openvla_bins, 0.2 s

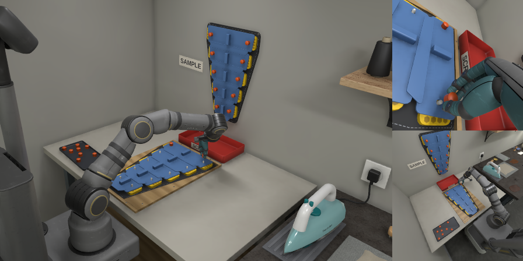R 31 98 1491, -4 90 44, -27 -43 86, 10, tips 12 25 105, 18 48 106, 3 47 105. Base. Camera 809, 4 -90 -44

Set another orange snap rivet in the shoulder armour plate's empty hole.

126 138 134 128 128 128 0 128 128 128 128 128 128 128 128 128 128 128 128
